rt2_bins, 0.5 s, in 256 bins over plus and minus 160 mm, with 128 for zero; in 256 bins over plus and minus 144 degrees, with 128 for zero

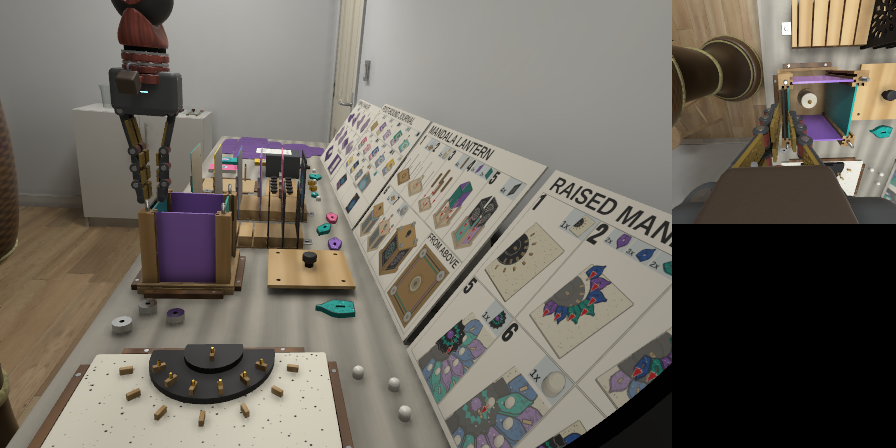R 452 101 151, 0 0 -100, 93 36 0, 13. Base. Camera 868 -489 359, -18 92 -34, 97 22 9

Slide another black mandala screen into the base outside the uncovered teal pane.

0 144 159 171 128 128 128 224 128 128 128
